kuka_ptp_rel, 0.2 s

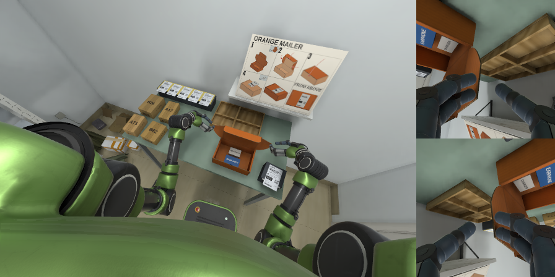R joints 19 -8 122 22 -58 -145, 534 -239 1007, 46 58 -67, -78 62 0, 25, tips 0 -22 145, 12 20 146, -12 20 146. L joints 6 -1 114 22 -58 -144, 576 136 1007, 32 -67 -67, 90 43 0, 24, tips 0 21 145, 12 -20 146, -12 -20 146. Torso joints 690. Base. Camera 98 18 1680, 49 14 -86, 27 -96 0

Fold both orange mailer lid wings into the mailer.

R: PTP_REL {A1 -2.62, A2 -0.63, A3 -0.33, A4 -2.28, A5 1.75, A6 2.31}
R: GRIP(24.3)
R: SET_thumb({thumb_x 0.0, thumb_y 1.5, thumb_z -0.4})
R: SET_index({index_x 0.0, index_y -2.2, index_z 0.0})
R: SET_middle({middle_x 0.0, middle_y -2.2, middle_z 0.3})
L: PTP_REL {A1 -2.40, A2 -0.96, A3 -0.05, A4 -2.51, A5 2.27, A6 2.35}
L: GRIP(24.4)
L: SET_thumb({thumb_x 0.0, thumb_y -2.4, thumb_z -0.1})
L: SET_index({index_x 0.0, index_y 1.6, index_z 0.0})
L: SET_middle({middle_x 0.0, middle_y 1.6, middle_z 0.0})
